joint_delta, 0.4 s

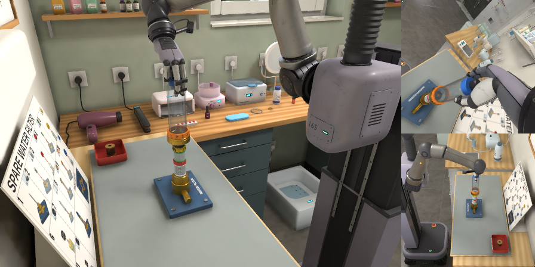R joints 160 0 -11 87 -140 83 72, 463 -126 326, 0 0 -100, 2 100 0, 38, tips 12 13 104, 20 64 105, 5 63 105, -8 36 47. Torso joints 790. Base. Camera 652 501 533, -33 -83 -45, -93 37 -1

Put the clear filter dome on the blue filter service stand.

R445514512599518375403485t502526493i499485497m500486496r500500500 T501 B500500500
